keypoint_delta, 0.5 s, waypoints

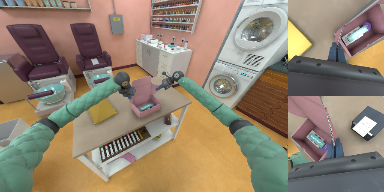R 118 500 715, -73 67 13, 18 0 98, 2. L -111 479 570, 7 95 32, 97 0 -24, 2. Base. Head -2 39. Camera 656, 0 63 78, 100 0 0

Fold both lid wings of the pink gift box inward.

R479500448516501561537501563 L536500499474500510465500492 B500500500 E501500
